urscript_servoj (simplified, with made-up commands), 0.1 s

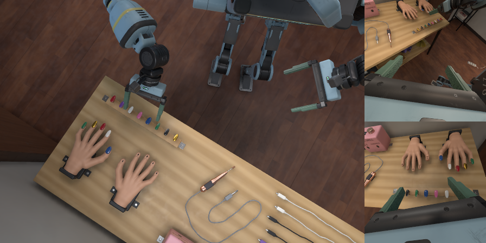R joints -9 98 39 129 -130 62 68, 524 -417 145, 72 -15 -68, -18 -98 2, 110. L joints 109 42 -48 131 -87 74 17, 405 49 268, 21 -72 -66, -95 -31 4, 110. Torso joints 347. Camera 684 -252 1069, -16 -2 -99, -16 99 0
right: servoj([-0.1572, 1.7134, 0.6777, 2.2565, -2.2620, 1.0805, 1.1824])
right: rq_move(0)
left: servoj([1.8964, 0.7296, -0.8385, 2.2898, -1.5114, 1.2955, 0.3015])
left: rq_move(0)
set_torso([0.347])

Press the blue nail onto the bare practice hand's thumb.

right: servoj([-0.2988, 1.8638, 0.6916, 2.2104, -2.3465, 1.1087, 1.4535])
left: servoj([1.8939, 0.7300, -0.8390, 2.2901, -1.5123, 1.2940, 0.3005])
